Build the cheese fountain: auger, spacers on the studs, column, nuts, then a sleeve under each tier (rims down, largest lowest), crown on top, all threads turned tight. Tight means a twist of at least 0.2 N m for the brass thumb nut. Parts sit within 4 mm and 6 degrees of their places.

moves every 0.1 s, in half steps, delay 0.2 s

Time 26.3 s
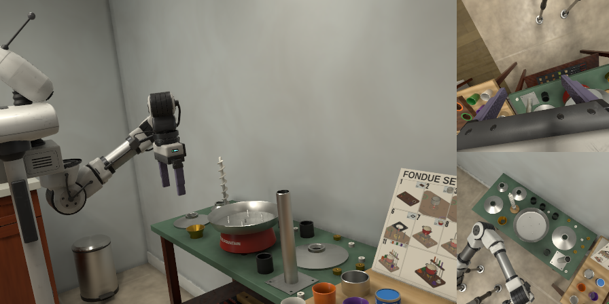C511 R453583550500600501454499589110e433549635

hold
B501498499
B504493495
B509486489
B514479483
B518473479
B520468476
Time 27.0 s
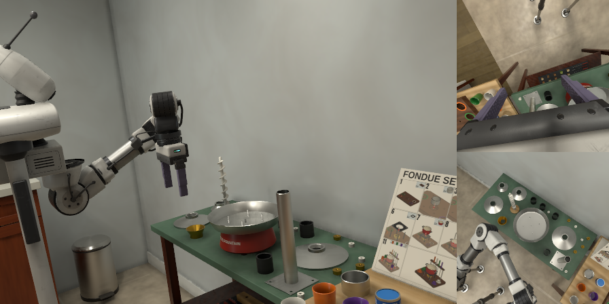C511 R457583545500600501456499590110e437549631

B522463472
B524460469
B526458468
B527458468
B526459468
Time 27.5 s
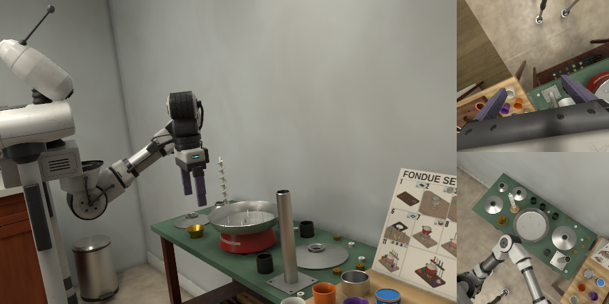C511 R472583518500600501465499594110e459549608

B524460469
B522463472
B520468475
B517473479
B514479484
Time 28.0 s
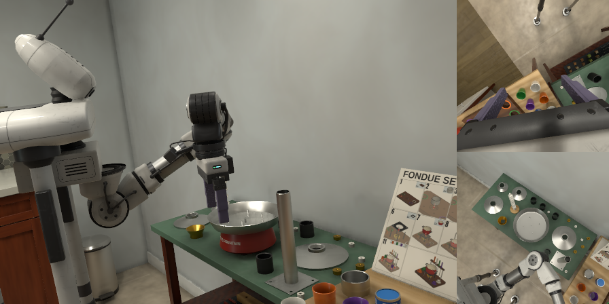C511 R486584486500600501476499597110e484549577

B509486489
B505493494
hold
hold
hold
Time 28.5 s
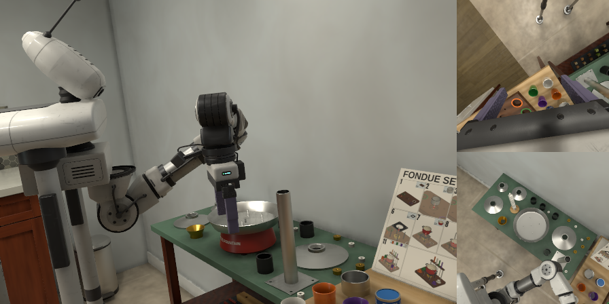C511 R490584474500600501481499598110e494549561

hold
R501500502500500500460
R499500509500500500460
R500500522500498500460
R498500544499494498460
R496500568501492497460
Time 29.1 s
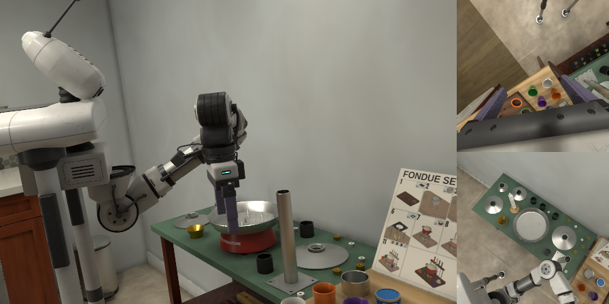C511 R490583475500600501480499598108e494549562

R495500592501490497473
R494502607501488497500
R496502617501488497500
R495500622502488499500
R494500624502486499500e433518609
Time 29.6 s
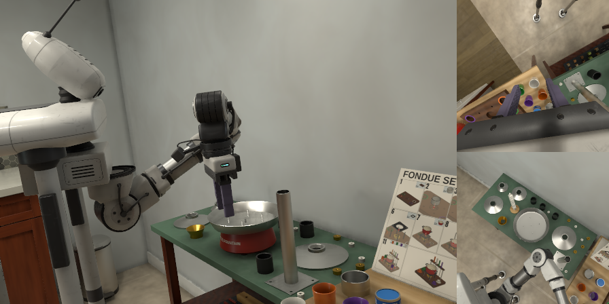C511 R489584494502600501473500596052e489552580

R492500625501486497500e408504612
R492498625503486497500e387490608
R494498624504486499500e382494595
R494498624504486499500e373496583
R494498622501486497500e366498571
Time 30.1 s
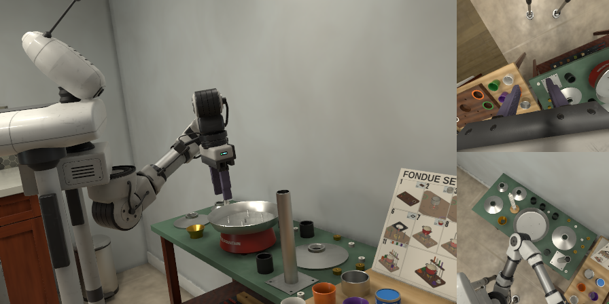C511 R488584526505600502462500592052e468555610

R494496622501486497500e368504557
R494496622503486497500e368502542
R494496624504486499500e363492527
R492496625504486499500e378498517
R492496625504484499500e389498506
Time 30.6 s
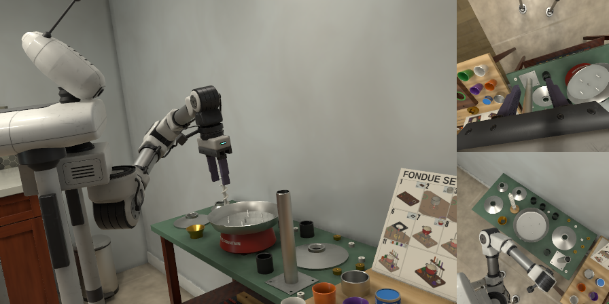C511 R486583559506600504450500587052e434556627

R494496624501484497500e405506502
R494496622501486497500e412498493
R494496622503486497500e425498490
R494496624504484499500e447506495
R496498624504484499500e456500491
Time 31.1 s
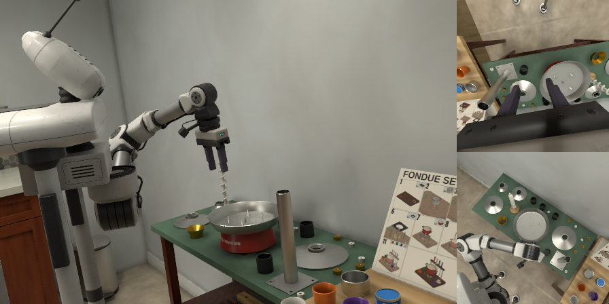C511 R484582592507600505439500579052e405556629

R496500624504486499500e461490487
R496500624504486499500e473496491
R498500623501484497500e490508502
R498504623501484497500e500514506
R498506623502484499500e509512507
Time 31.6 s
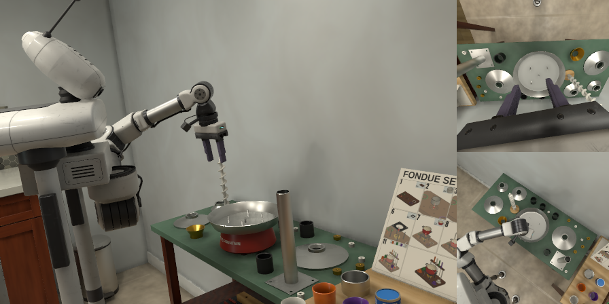C511 R483581625508599508429500570052e393555627

R500506622504484499500e518510508
R502508623504484499500e525508510
R502512623502486499500e534508510
R504514621502486499500
R505516618502484499500
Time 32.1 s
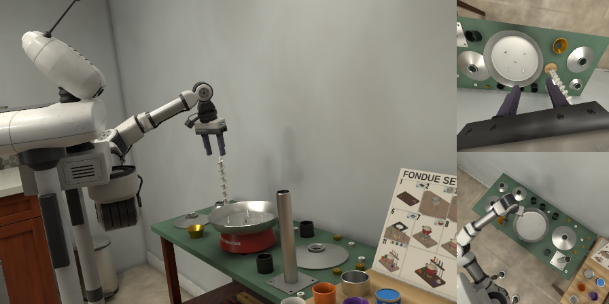C511 R482583657507599510419500559052e396558628

R506518609502486499500
R506518599502488499500
R506514577502490499500
R508512555502492499500
R508508533502494499500
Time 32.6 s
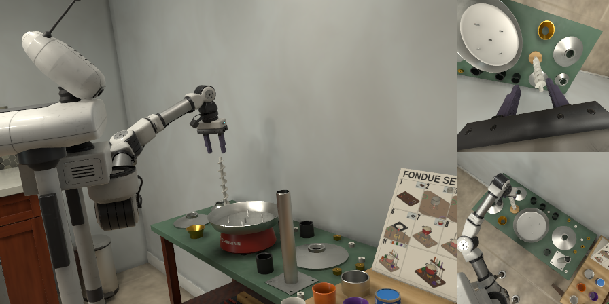C511 R481587687506599511413500549052e408560631

R507504519
R503502507
hold
R501500502
hold
